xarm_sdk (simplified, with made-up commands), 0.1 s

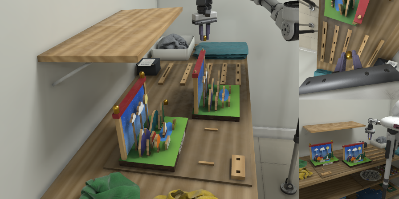R 646 -15 248, -1 0 -100, 86 52 0, 20. Base. Camera 466 1376 635, 30 -84 -45, -95 -29 -9
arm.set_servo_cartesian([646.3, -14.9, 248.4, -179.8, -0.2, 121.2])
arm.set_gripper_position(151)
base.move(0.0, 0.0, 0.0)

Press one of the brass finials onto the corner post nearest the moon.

arm.set_servo_cartesian([644.7, 3.9, 270.4, -179.8, -0.2, 112.2])
arm.set_gripper_position(0)
